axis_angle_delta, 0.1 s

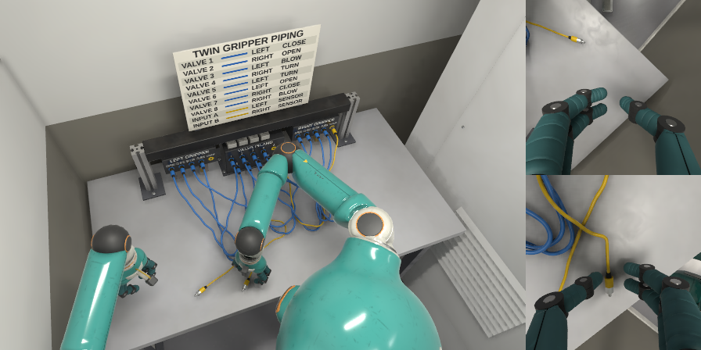R 318 -49 40, -1 -2 -100, -98 -18 1, 26, tips 0 -22 145, 12 21 147, -12 21 146. L 504 175 202, 1 0 -100, 0 100 0, 15, tips 0 17 146, 12 -16 146, -12 -15 147. Base. Camera 86 278 1128, 31 -49 -82, -83 -56 2

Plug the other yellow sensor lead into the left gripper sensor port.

right position: 0.0 0.2 -0.1; rotation: 0.47 0.03 0.88 0.2; gripper: 2.3; thumb: 0.0 0.3 0.0; index: 0.0 -0.2 0.0; middle: 0.0 -0.3 0.0
left position: 0.0 0.0 0.0; thumb: 0.0 0.1 0.0; index: 0.0 -0.1 0.0; middle: 0.0 0.0 0.0
base: 0.0 0.0 0.0
